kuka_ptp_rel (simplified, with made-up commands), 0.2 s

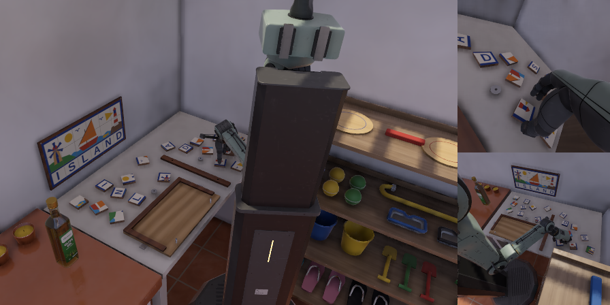R joints -29 -8 105 -23 -68 40, 488 159 57, 0 0 -100, 99 -15 0, 67, tips 19 13 149, 30 99 150, 8 99 150, -13 48 80. Torso joints 755. Base. Camera -975 227 1145, 81 -6 -59, -1 -100 8

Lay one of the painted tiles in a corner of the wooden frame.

PTP_REL {A1 0.79, A2 -0.18, A3 -1.54, A4 0.79, A5 2.46, A6 -0.31}
